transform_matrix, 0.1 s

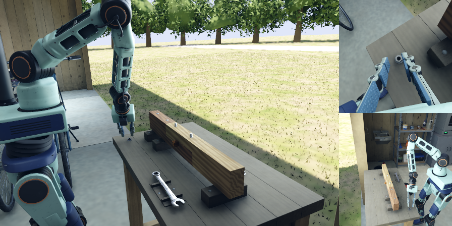R 382 128 51, 23 54 -81, 92 -39 0, 32. Base. Camera 25 -1009 492, 44 85 -29, 88 -48 -4
matrix: 0.316 0.921 0.228 0.382 0.744 -0.390 0.543 0.128 0.589 -0.002 -0.808 0.051; gripper: 0.032
base: 0.000 0.000 0.000

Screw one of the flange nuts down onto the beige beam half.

matrix: 0.316 0.920 0.230 0.392 0.744 -0.391 0.541 0.137 0.588 0.000 -0.809 0.035
